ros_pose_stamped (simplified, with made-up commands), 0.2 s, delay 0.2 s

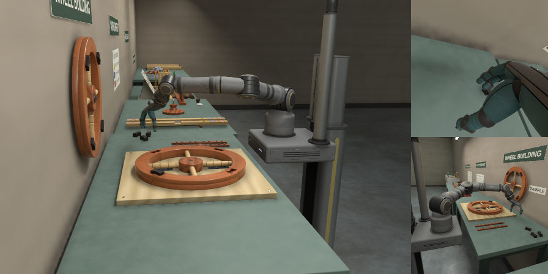R 641 29 92, 1 0 -100, 62 -79 1, 64, tips 13 1 105, 18 78 105, 3 78 106. Base. Camera 629 1592 463, -14 -96 -26, -99 14 1
pose: {position: {x: 0.6413, y: 0.0293, z: 0.0922}, orientation: {x: 0.946, y: 0.325, z: 0.005, w: 0.001}}
gripper: {position: 0.0642}
thumb: {thumb_x: 0.0126, thumb_y: 0.0007, thumb_z: 0.1045}
index: {index_x: 0.0183, index_y: 0.0775, index_z: 0.1053}
middle: {middle_x: 0.0029, middle_y: 0.0776, middle_z: 0.1056}
base: {forward: 0.0000, left: 0.0000, turn_left: 0.000}

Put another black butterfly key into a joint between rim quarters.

pose: {position: {x: 0.6633, y: -0.0906, z: 0.0715}, orientation: {x: 0.964, y: 0.267, z: 0.004, w: 0.002}}
gripper: {position: 0.0646}
thumb: {thumb_x: 0.0126, thumb_y: 0.0009, thumb_z: 0.1045}
index: {index_x: 0.0182, index_y: 0.0777, index_z: 0.1053}
middle: {middle_x: 0.0029, middle_y: 0.0778, middle_z: 0.1056}
